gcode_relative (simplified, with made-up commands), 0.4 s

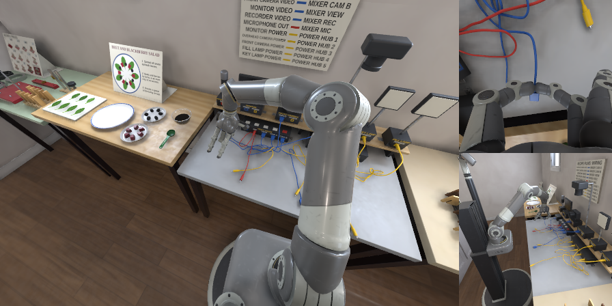R 566 348 74, -2 6 -100, -95 30 4, 0, tips 0 -13 158, 30 118 163, 0 9 160, -30 117 163. Base. Head 16 52. Camera 12 178 700, 59 17 -79, 28 -96 0

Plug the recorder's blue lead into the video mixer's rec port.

G91 G1 X46.4 Y-29.0 Z0.1 A1.2 B-1.1 C-36.6 S0.0
M100 (index) 0.0 0.8 -1.3
M100 (ring) 0.0 3.6 -3.7
